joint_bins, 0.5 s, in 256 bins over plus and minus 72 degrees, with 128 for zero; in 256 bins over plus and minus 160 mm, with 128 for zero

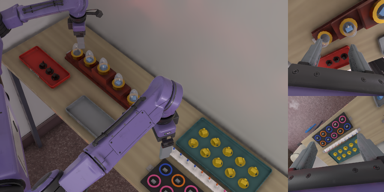R joints 152 22 41 67 10 -126 70, 519 -212 415, 0 0 -100, 0 100 0, 94. L joints 86 84 105 96 -44 -127 -137, 456 491 165, 1 0 -100, -25 -97 0, 62. Torso joints 734. Base. Camera 260 -685 1323, 24 55 -80, 94 -35 5

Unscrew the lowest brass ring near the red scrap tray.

128 128 128 128 128 128 128 255 118 135 114 127 107 164 110 169 128 128 128 128
